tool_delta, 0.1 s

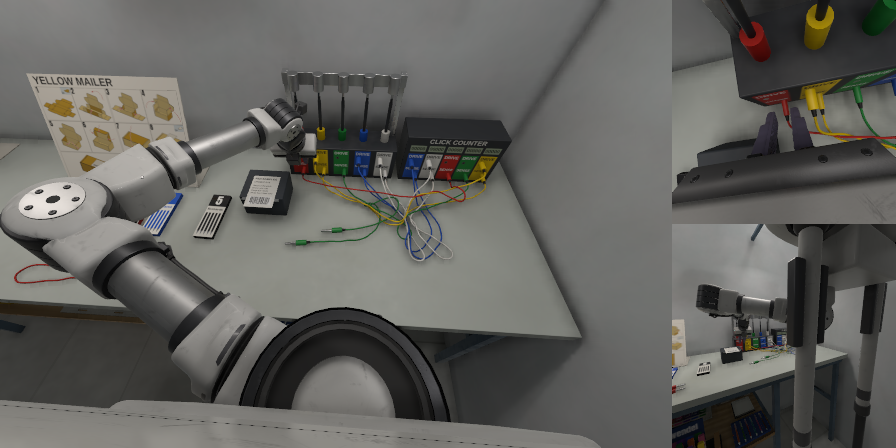R -103 488 587, 3 86 51, 100 -1 -4, 19. Base. Head 4 54. Camera 584, 0 81 59, 100 0 0

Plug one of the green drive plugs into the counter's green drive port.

R495512462511499481500 B500500500 E499499
